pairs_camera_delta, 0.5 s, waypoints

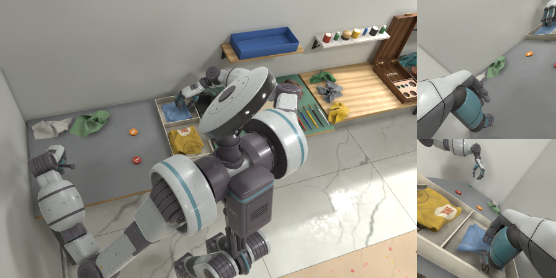R -137 -180 2014, -35 63 69, -88 3 -47, 22, tips 22 37 153, 30 80 154, 6 79 154. L -648 119 1591, -13 55 83, 20 83 -52, 30, tips 21 -33 153, 30 -83 154, 6 -83 155. Base. Camera 1531, 10 -61 -78

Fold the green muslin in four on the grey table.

R: position x=+7 y=-12 z=-13 grip=+1 thumb thumb_x=+0 thumb_y=+0 thumb_z=+0 index index_x=+0 index_y=+1 index_z=+0 middle middle_x=+0 middle_y=+0 middle_z=+0 | L: thumb thumb_x=+0 thumb_y=+0 thumb_z=+0 index index_x=+0 index_y=+0 index_z=+0 middle middle_x=+0 middle_y=+0 middle_z=+0 | base forward=+0 left=+0 turn_left=+0.0
